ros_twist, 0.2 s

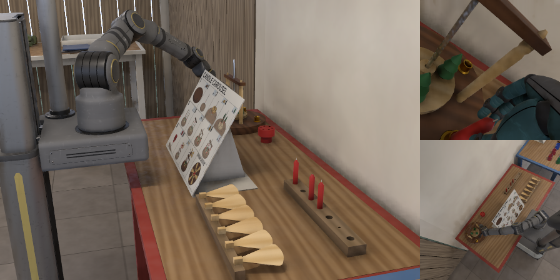R 512 353 101, 2 1 -100, 92 -38 1, 18, tips 13 24 105, 20 55 106, 5 55 105. Base. Camera 46 -1332 594, 22 92 -34, 97 -24 -2

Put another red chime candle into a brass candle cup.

twist: {linear: {x: -0.002, y: 0.000, z: 0.052}, angular: {x: 0.00, y: 0.00, z: 0.00}}
gripper: {position: 0.025}
thumb: {thumb_x: -0.001, thumb_y: -0.019, thumb_z: 0.000}
index: {index_x: 0.000, index_y: 0.017, index_z: 0.000}
middle: {middle_x: 0.000, middle_y: 0.020, middle_z: 0.000}
cmd_vel: {linear: {x: 0.000, y: 0.000}, angular: {z: 0.00}}
